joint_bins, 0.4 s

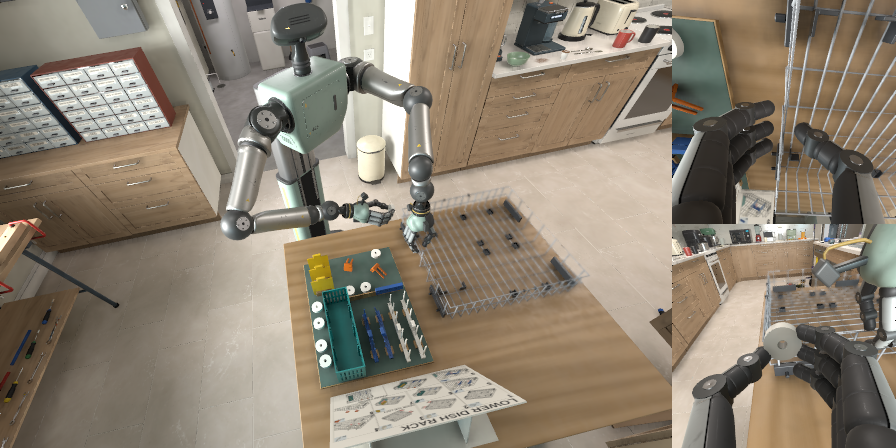R joints 45 58 -103 125 29 -14 133, 462 -35 138, 64 73 -25, 76 -65 2, 25, tips 0 -22 145, 23 20 146, 0 20 146, -23 16 145. L joints 91 -3 -111 60 -61 5 29, 633 -74 101, 16 -13 -98, 61 79 0, 21, tips 0 20 145, 23 -18 146, 0 -18 146, -23 -18 146. Torso joints 835. Base. Camera 914 -732 1014, -49 45 -75, 75 66 -10

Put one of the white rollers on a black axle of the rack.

128 128 128 128 128 128 128 20 128 128 128 128 128 128 128 127 128 128 127 128 128 128 128 128 128 128 128 40 128 127 128 128 129 128 128 129 128 128 129 128 128 128 128 128
